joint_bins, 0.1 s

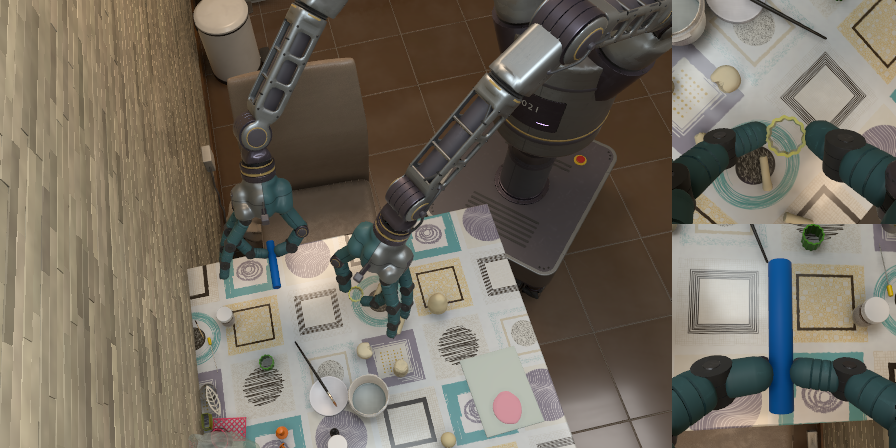R joints 21 55 2 67 11 34 12, 948 -375 178, 43 29 -86, 69 -72 10, 13, tips 0 -24 208, 37 123 233, 0 17 211, -37 124 232. L joints -28 66 -18 73 -3 24 112, 916 -130 183, 40 -16 -90, -3 -99 16, 32, tips 0 33 231, 37 -124 232, 0 -27 234, -37 -124 232. Torso joints 156. Camera 1368 235 1669, -35 -31 -89, -55 83 -7

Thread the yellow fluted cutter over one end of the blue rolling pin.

131 128 135 125 128 137 116 0 128 128 128 128 128 128 128 128 128 128 128 128 138 127 138 123 135 135 123 22 128 128 128 128 128 128 128 128 128 128 128 128 128
